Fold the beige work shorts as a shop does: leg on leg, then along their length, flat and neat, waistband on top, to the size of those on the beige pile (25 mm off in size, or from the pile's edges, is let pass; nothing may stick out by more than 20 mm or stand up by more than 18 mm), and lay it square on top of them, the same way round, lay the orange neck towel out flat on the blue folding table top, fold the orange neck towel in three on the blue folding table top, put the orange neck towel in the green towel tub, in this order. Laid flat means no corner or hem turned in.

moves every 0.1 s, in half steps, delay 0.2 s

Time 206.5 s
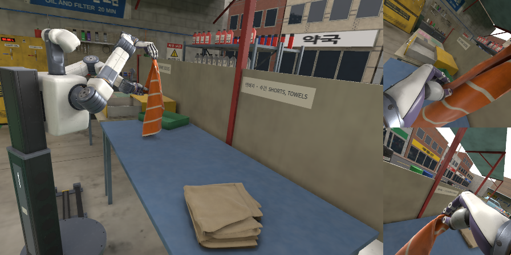C518 R437500634556583505581447476000t514537625i522550626m505553627r487548622l472549609e408492558 L425553631575526560562500422001t515460625i521443626m504446626r487443621l472446609e339520620

Lt501485495m501505497r500506500
Lt502470489i499515494m501508495l500501500
Lt505456480i498521490m501511493
Lt505454476i497524488m501513492
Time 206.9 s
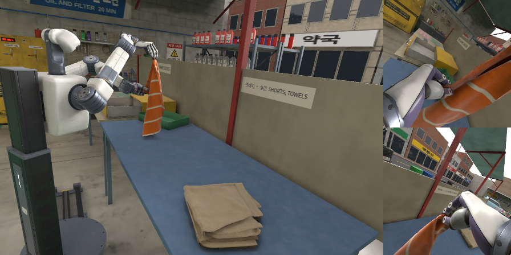C518 R437500634556583505581447476000t514537625i522550626m505553627r487548622l472549609e408492558 L425553631575526560562500422000t515462627i521446627m504449627r487450622l472450609e339520620

Li497525488
Lm500514493
hold
hold
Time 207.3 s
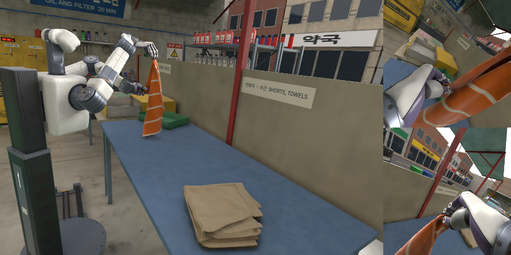C518 R437500634556583505581447476000t514537625i522550626m505553627r487548622l472549609e408492558 L425553631575526560562500422000t515458626i522444627m502450626r487453621l472451609e339520620

hold
hold
hold
hold
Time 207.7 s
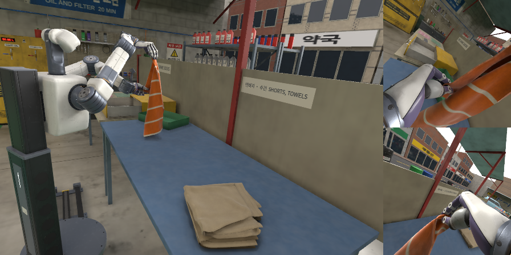C518 R437500634556583505581447476000t514537625i522550626m505553627r487548622l472549609e408492558 L425553631575526560562500422000t516458626i522445627m507450626r487453621l472451609e339520620

hold
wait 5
R500500500500494500500 L494498502500504503500e488488502
R500500500502486499500e529492482 L487496506501508504500e477476503
R500498497502478499500 L482494510501512507500e467468507
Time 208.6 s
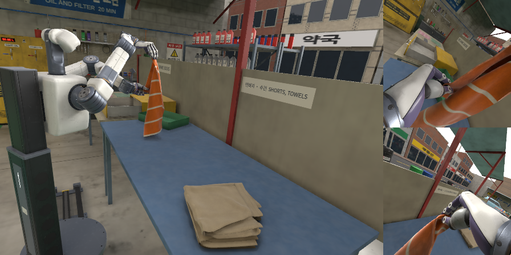C518 R437500634556583505581447476000t514537625i522550626m505553627r487548622l472549609e408492558 L425553631575526560562501422000t516458626i522445627m507450626r487453621l472451609e339520620

R499498496502476499500 L482492510501512507500e464468506
R500498497502474499500 L480490511499514508500e458470509
R499500498502472499500 L478490511500516510500e453476512
R500500500500470497500 L476488512500516510500e449482516
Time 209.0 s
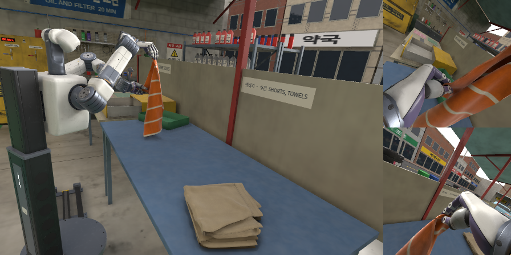C518 R437500634555582513583446487000t514537625i522551626m505553627r487548622l472549609e415490553 L422552632578529555557504418000t517458626i522445627m507450626r487453621l472451609e333515621

R500500500500470497500 L476488515500516510500
R502500499502468499500 L474484516500518513500
R502500499502464499500 L473482517500520513500
R502498499502462499500 L474480519500520513500
